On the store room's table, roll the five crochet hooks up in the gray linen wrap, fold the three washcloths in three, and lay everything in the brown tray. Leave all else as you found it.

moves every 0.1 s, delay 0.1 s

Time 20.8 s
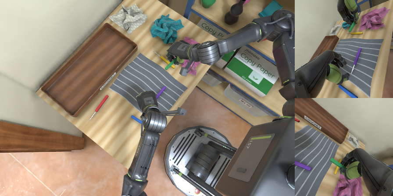C576 R530704346500600499426500567009t516537623i521561625m504561625r487560622l473559609e621657361 L505710300500600500519500402030t515475624i521431625m504431626r488431622l473428609e489684206

R487508474500498500500 L491501486500517500500
R488508474500498500500 L491502486500517499500
R488508475 L492503487500517499500
R488508477500499500500 L492504487500517500500
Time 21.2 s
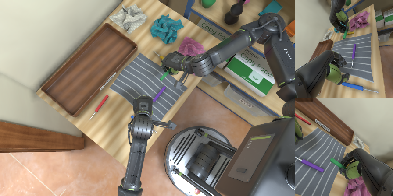C576 R524709334500600499424500565009t516537623i521561625m504561625r487560622l473559609e609660359 L500711293500600500490500400030t515475624i521431625m504431626r488431622l473428609e487683197

R489508478501499500500 L492505488500516500500
R489508479500498500500 L493506489500515500500
R489508480 L494507489500514500500
R490508483 L495506490500514500500
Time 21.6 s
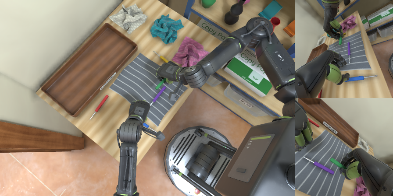C576 R519712326500600500422500563009t516537623i521561625m504561625r487560622l473559609e602662357 L497714289500600500470500405030t515475624i521431625m504431626r488431622l473428609e487682194

R491508484 L495506491500513500500
R492507485500499501500 L495507492500511500500
R492507487t500510497i500492498r500499500 L496507492500510500500
R494506489 L497505493500509500500
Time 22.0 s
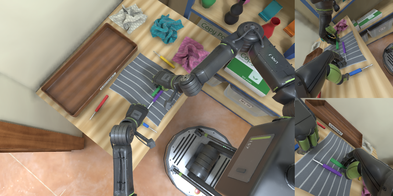C576 R515716319500600499422500562009t516537623i521561625m504561625r487560622l473559609e594665353 L494718285500600500452500412030t515475624i521431625m504431626r488431622l473428609e487683192

R495505491 L497504495500507500500
R498502494 L499502497500504500500
R500500498
hold
